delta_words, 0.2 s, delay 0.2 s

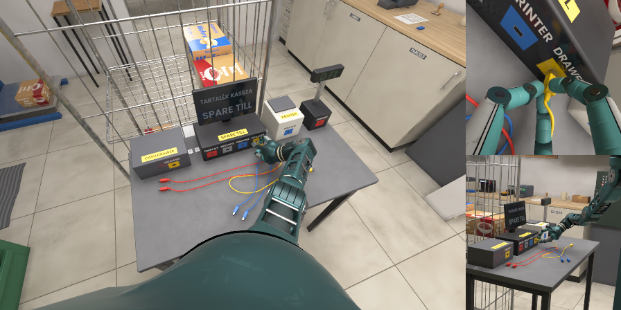R 125 714 564, -28 59 76, 80 -29 52, 8, tips 0 -8 152, 15 8 152, -11 6 153. Base. Head 11 54. Camera 765, 0 81 59, 100 0 0

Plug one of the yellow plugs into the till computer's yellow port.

R left 5 up 6 away 11 tipaway 0 close 8t500510495i488493494m515491492 B500500500 E499500
